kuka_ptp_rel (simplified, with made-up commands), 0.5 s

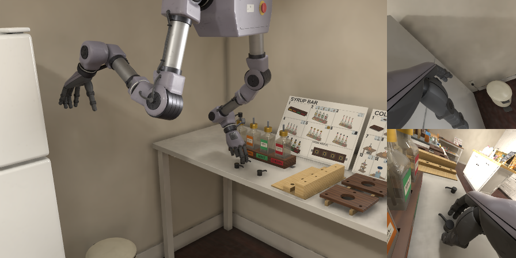R joints -6 9 59 26 -90 -142, 136 -336 27, -15 -15 -98, -71 70 0, 42, tips 15 18 124, 23 76 125, 5 76 126, -11 40 66, -27 38 60. L joints -5 21 128 15 -84 13, 430 331 396, 0 0 -100, -100 0 0, 96, tips 15 12 123, 26 -105 124, 5 -106 125, -16 -106 122, -40 -102 103. Torso joints 732. Base. Camera -678 1200 703, 56 -78 -29, -82 -57 -4

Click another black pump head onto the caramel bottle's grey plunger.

R: PTP_REL {A1 1.53, A2 -0.17, A3 -3.22, A4 0.04, A5 1.69, A6 -0.39}
R: GRIP(25.9)
R: SET_thumb({thumb_x 0.1, thumb_y 7.1, thumb_z 0.0})
R: SET_index({index_x -0.4, index_y -7.4, index_z 0.0})
R: SET_middle({middle_x 0.0, middle_y -9.9, middle_z 0.0})
